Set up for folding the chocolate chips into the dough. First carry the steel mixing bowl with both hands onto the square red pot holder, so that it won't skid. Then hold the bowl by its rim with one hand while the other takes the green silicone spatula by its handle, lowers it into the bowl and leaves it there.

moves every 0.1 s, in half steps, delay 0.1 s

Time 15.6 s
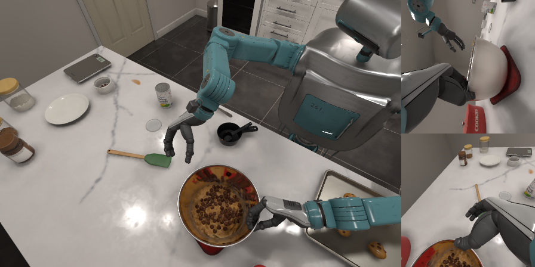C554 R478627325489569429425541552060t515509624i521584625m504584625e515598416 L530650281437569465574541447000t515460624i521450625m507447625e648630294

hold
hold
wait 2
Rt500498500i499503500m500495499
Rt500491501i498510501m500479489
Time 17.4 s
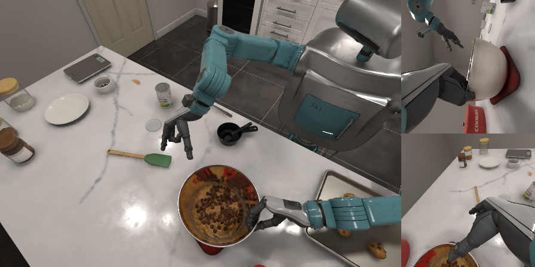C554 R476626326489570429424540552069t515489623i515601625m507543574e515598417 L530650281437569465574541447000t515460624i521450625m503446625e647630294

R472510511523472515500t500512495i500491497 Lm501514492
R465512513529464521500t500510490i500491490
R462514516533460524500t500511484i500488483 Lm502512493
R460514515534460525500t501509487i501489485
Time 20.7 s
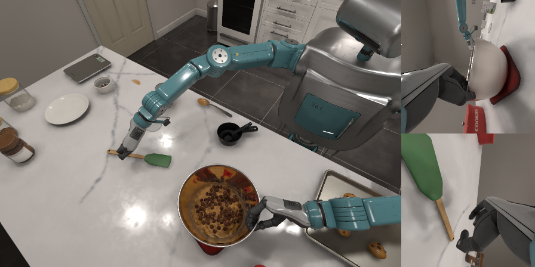C554 R421662354431571515480500402019t517523606i517571608m507543574e511616416 L530650281437569465574541447000t515460624i521450625m503446625e647630294

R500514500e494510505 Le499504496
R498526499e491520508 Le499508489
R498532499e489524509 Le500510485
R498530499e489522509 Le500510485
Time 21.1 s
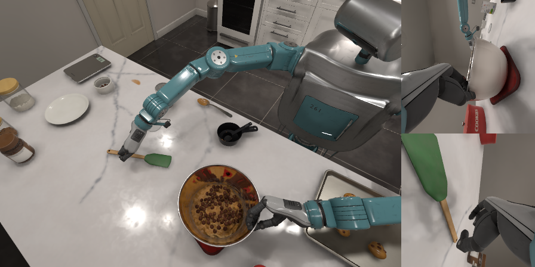C554 R420666354431571515480501402019t517523606i517571608m507543574e510618417 L530650281437569465574541447000t515460624i521450625m503446625e648631293

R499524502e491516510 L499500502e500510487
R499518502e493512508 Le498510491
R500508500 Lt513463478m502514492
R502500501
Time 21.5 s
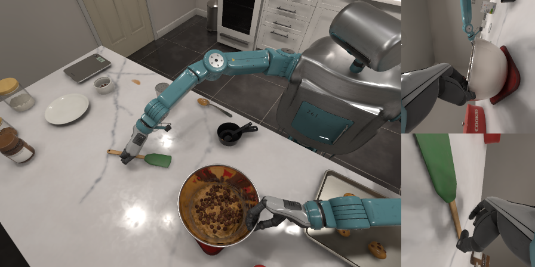C554 R420671354431571515480500402019t517523606i517571608m507543574e508622419 L530650281437569465574541447000t515460624i521450625m503446625e648633290

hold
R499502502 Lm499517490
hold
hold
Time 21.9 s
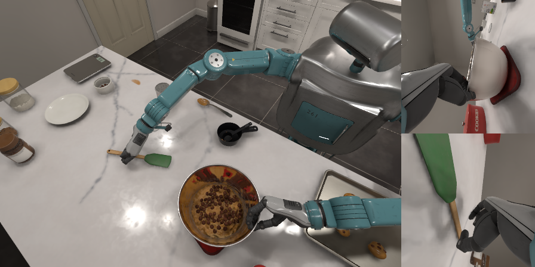C554 R421671354431571515480500402019t517523606i517571608m507543574e508622419 L530650281437569465574541447000t515460624i521450625m505446625e648633290

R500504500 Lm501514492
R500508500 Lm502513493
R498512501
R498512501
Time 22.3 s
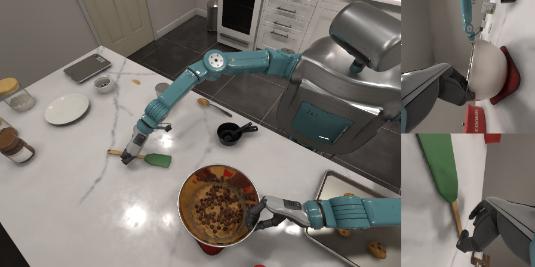C554 R420672354431571515480500402019t517523606i517571608m507543574e508622419 L530650281437569465574541447000t515460624i521450625m505446625e648633290

R498512501500498500500 Lm498518489
R498512501 Lm497519488
R498512501
R500512500 Lt514463478m500515491
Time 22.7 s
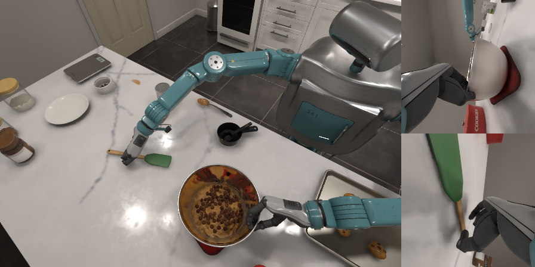C554 R420674354431571514480501402019t517523606i517571608m507543574e508624419 L530650281437569465574541447000t515460624i521450625m505447625e648633290

R500512500 Lm501513493
R500512500
R500512500
R500512500 Lm500516491
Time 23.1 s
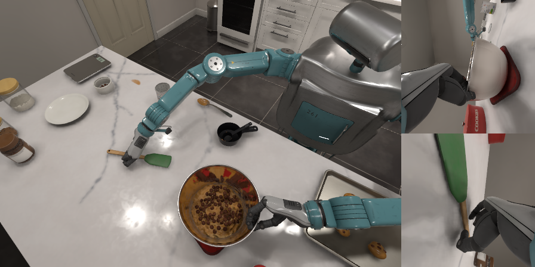C554 R420677354431571514480500402019t517523606i517571608m507543574e508625418 L530650281437569465574541447000t515460624i521450625m506446625e648633290

R500512500
R500512500
R500500500 L500498500500500500500i498522488m502512493
hold
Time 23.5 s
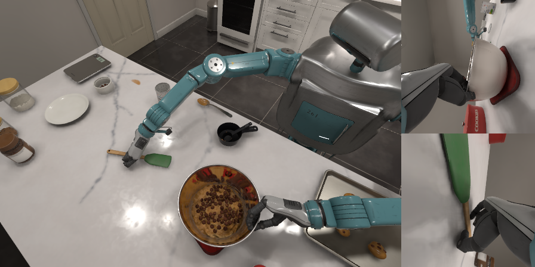C554 R420678354430570514480500402019t516523606i517571608m507543574e508626418 L530650281437569465574541447000t515460624i521450625m502446625e648633290

hold
Lm500515491
Lm499517490
hold
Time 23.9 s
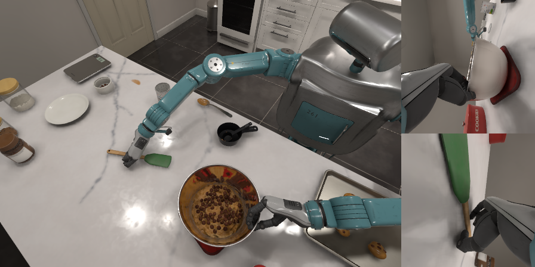C554 R420678354431571514480500402019t517523606i517571608m507543574e508625418 L530650281437569465574541447000t516460624i521450625m505446625e648633290

Lm500515492
R500502500
Rt500503500i500496500 Lm499516490
Rt501505500i501495500 Lt512463478m497519488
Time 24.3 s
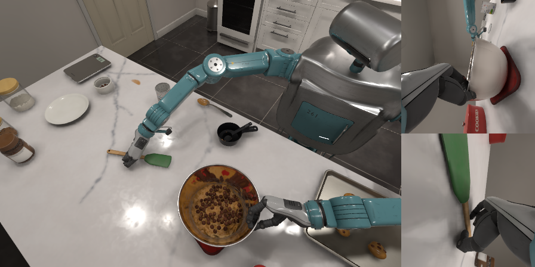C554 R420678354431571514480500402019t517523606i517571608m507543574e508625418 L530650281437569465574541447000t517460624i521450625m509447625e648633290

hold
Ri501495500 Lm500515491
Ri500495500 Lm501513493
Rt500501500i500495500
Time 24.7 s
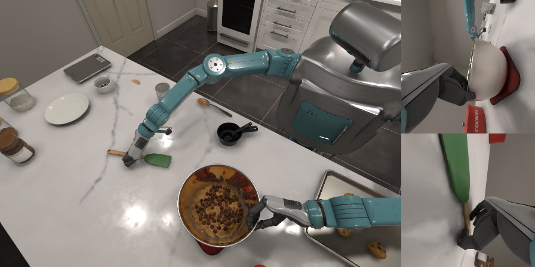C554 R420678354431571514480500402012t517528606i518566608m507543574e508625418 L530650281437569465574541447000t516460624i521450625m503446625e648633290

R499504502500500500500t500502500i500495500 Lm502512494
Rt500503500i500495500 Lt512463478m500515491
Rt500504500i500495500
Ri501495500
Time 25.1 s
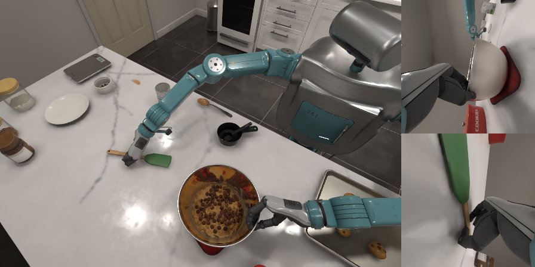C554 R420678354431571514481500402007t517530606i518561608m507543574e508625418 L530650281437569465574541447000t517460624i521450625m506446625e648633290

Rt500501500i500499500 Lm499517490
Rt501501499i501497498m500500499 Lm498518489
Rt501505497i501494496m500500497 Lm499517490
Rt501507496i502492495 Lm501513492
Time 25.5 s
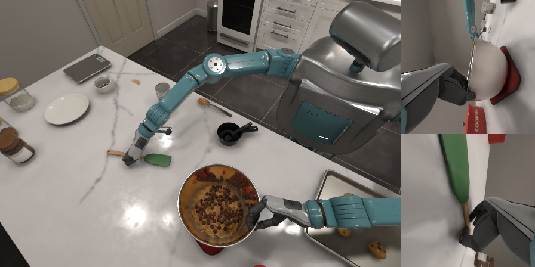C554 R420678354431571514481500402005t517531606i518560608m507543574e508625418 L530650281437569465574541447000t516460624i521450625m504446625e648633290

Rm500500497
Rt501507497i502491496m500500497
Rm500500497 Lm500515492
Rm500500497
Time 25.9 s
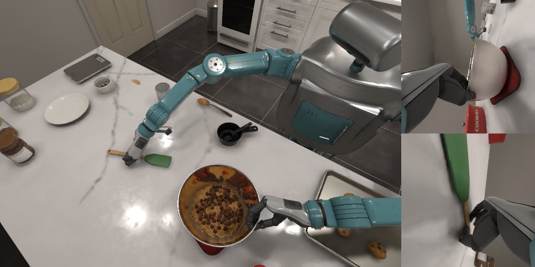C554 R420678354431571514481500402004t518533606i519560607m507543570e508625418 L530650281437569465574541447000t517460624i521450625m505446625e648633290

Rm500500497 Lt511464479m499516491
R500500500 Lm497518489
R503484503m500500497
R505464504 Lm499516491
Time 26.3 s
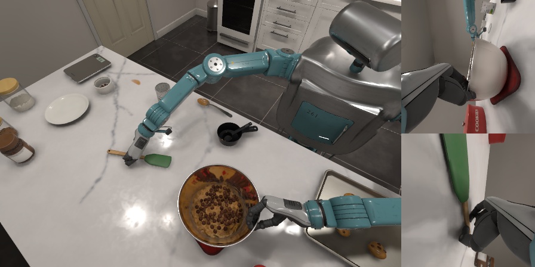C554 R420677354431571514480500402004t518533606i519560608m507543566e508625418 L530650281437569465574541447000t516460624i521450625m505447625e648633290

R507442504t500504498i500493497m500500497 Lm500514492
R509432505t500502499i500495498m500501498
R511426505 Lm499516491
R511426505 Lm498518489
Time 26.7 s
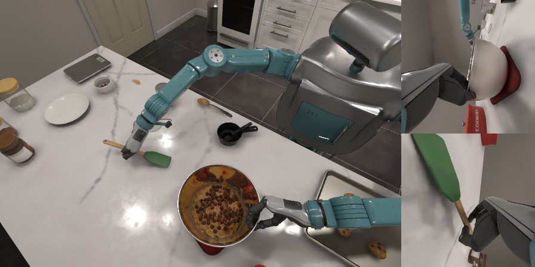C554 R422665355431571514481500402004t518532607i518560608m507544563e508619422 L530650281437569465574541447000t517460624i521450625m508447625e648633290

R511426505t499502498
R512428503499500498500 Li497522488m500515491
R515428504 Lm501514492
R517426505497502495500 Lm501513493
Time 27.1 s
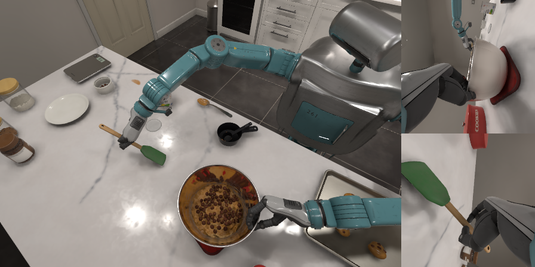C554 R424649356431571513481500402005t518532607i518560608m507544563e509612425 L530650281437569465574541447000t516460624i521450625m503446625e648633290

R522426502498504493500 Li497521489m503511495
R527426502496504491500 Lm504510495
R533426501495504488500 Lt510464479m502513493
R539428501494506484500 Li497522488m501516491
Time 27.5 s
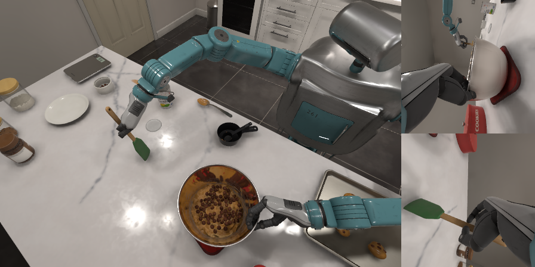C554 R430634357436575513478499402005t518532607i518560608m507544563e511605427 L530650281437569465574541447000t517459624i522449625m504445625e648633290

R551434498490510476500
R560442495488510471500 Lm502514492
R564456496488512469500 Lm503512494
R562468493487512467500m500500501
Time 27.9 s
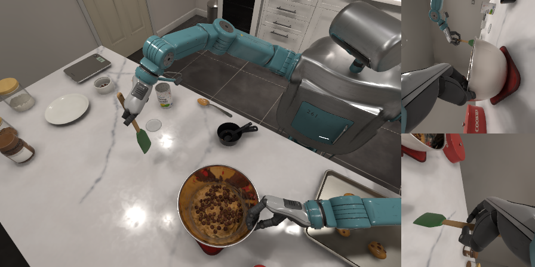C554 R441621356451586511472496404005t518532607i518560608m507544563e514598427 L530650281437569465574541447000t517459624i521449625m504445625e648633290

R558476488485512466500 Lm500516491
R552480486484512468500t499503498i501494497 Lm502514492
R547486482482510470500i501495497m500501500
R540490478480510469500
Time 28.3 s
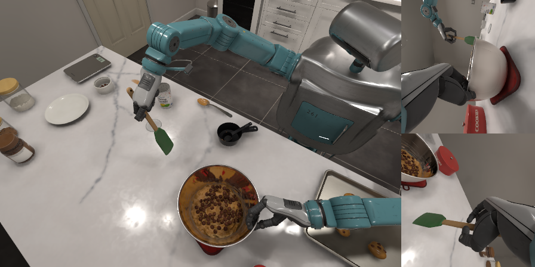C554 R454616354473596504462493408005t518532607i518560608m507544564e516595427 L530650281437569465574541447000t517459624i521449625m503445625e648633290

R532496476478510469500t500504498i501494497
R527500472477510470500t500505497i501493496m500500499 Lt509464479
R524504469477510472500
R520510466474508474500
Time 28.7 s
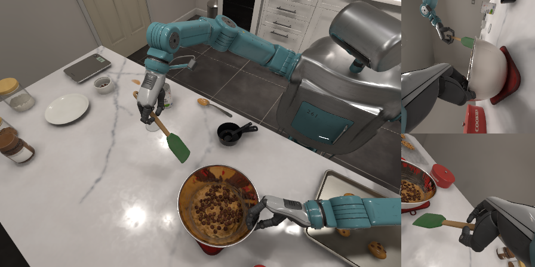C554 R462616347494599489453488412005t517532607i518560608m507545563e516595427 L530650281437569465574541447000t516459624i521449625m503445625e648633290

R522514461472508475500
R527520458469510478500
R534528456468510482500
R539534453467510486500 Lt509465480
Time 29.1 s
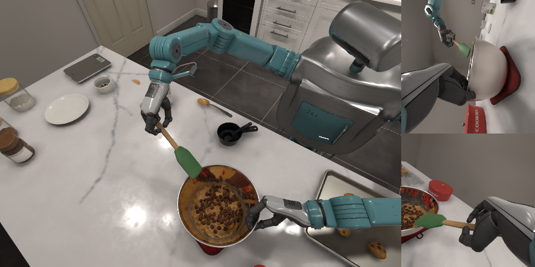C554 R468619338510595469445479419005t517532607i518560608m507545563e514599430 L530650281437569465574541447000t516459624i521449625m503445625e648633290

R544540450465510490500
R548542451466510494500
R543536460471506498500
R531526472479504500500
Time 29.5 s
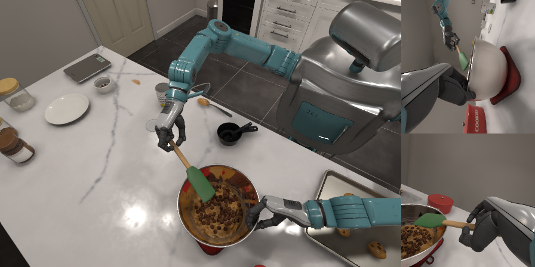C554 R478627327512584447438465430005t517532607i518560608m507545563e512603437 L530650281437569465574541447000t516459624i521449625m503445625e648633290

R517514486
hold
hold
R500502500 Lt508465480m502515492
R501512498501496504500t501509495i502490494m500500501
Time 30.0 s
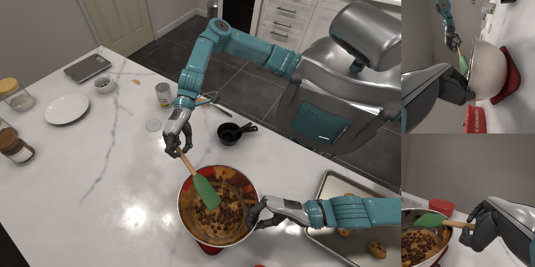C554 R481629324511580441437460433005t517532607i518560608m507545563e512603438 L530650281437569465574541447000t516459624i521449625m503445625e648633290

R504522495501490511500t501514492i503485491
R506534493504486516500
R507544492505484518500t501516491i503484490
R506542493507486519500t502516491m500500499
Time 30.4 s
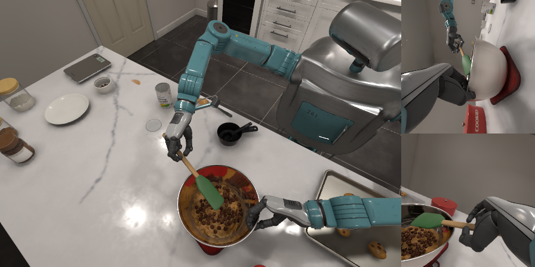C554 R481634323509582443444457429005t517532607i520559608m507545563e511605437 L530650281437569465574541447000t516459624i521449625m503445625e648633290

R504540495508490517500
R503530497509494513500
R501524498508498509500t502512493i502488493
R500512500505500506500t500504498i500496498
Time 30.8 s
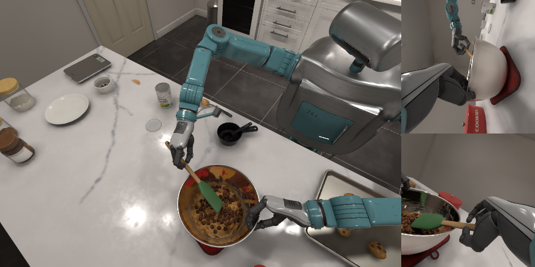C554 R482642322503585448456455423005t517532607i519559608m507545563e510607435 L530650281437569465574541447000t516459624i521449625m503445625e648633290

Rt499500500i499501500 Lt507465481
Rt499498500i499502500
R500500500t499497500i499503500
Rt500496501i500503500
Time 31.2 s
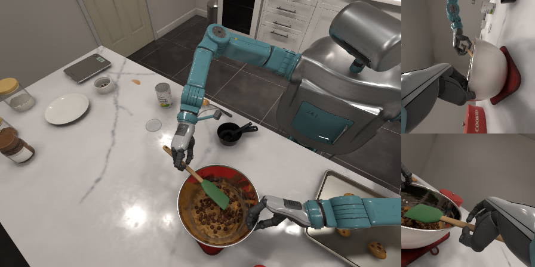C554 R482644322501587450457455422006t517532607i519560608m507545562e510606435 L530650281437569465574541447000t515459624i521450625m503445625e648633290

Rt500494500i499507500m500500502
Ri499507500m500499506
Rt500497499i498505500m500498508
Rm499499510
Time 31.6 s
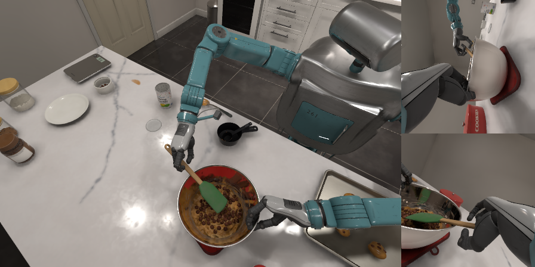C554 R482644322501587450457455422015t517526607i519566608m507545564e510606435 L530650281437569465574541447000t515459624i521450625m503445625e648633290

Ri499501499m499500508
Rm499500507
Rm500500505
hold
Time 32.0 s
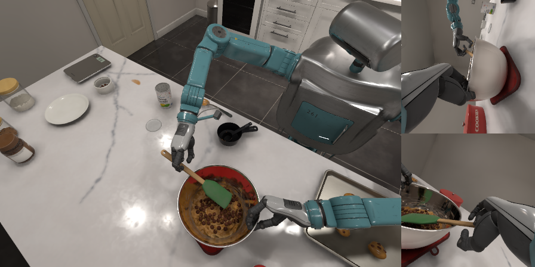C554 R482644322501587450457455422016t517525607i517569608m506544575e510606435 L530650281437569465574541447000t515459624i521450625m503445625e648633290

hold
R507488504t500494500i499505500m500500501 L498502499t503481492i499512495m501508496
R514474508t499491500i499508500 Lt500501500i500501500m500501500
R519460514m500500499 Li500499500m500499500
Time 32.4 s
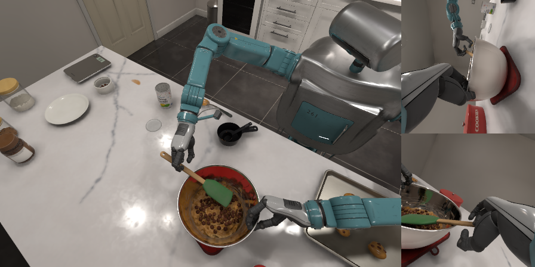C554 R483643323501587450457455422018t517524607i517570607m506544578e511606435 L530650281437569465574541447000t515460624i522450625m503445625e648633290

R522454519m500500496 Lt500501500i499498500m500498500
R532454526e507490533 Lt500501500i500498500m500498500
R540458535 L502498501t500502500i500497500m500497500
R549462546 L506486502t500509500i500489499m500492499
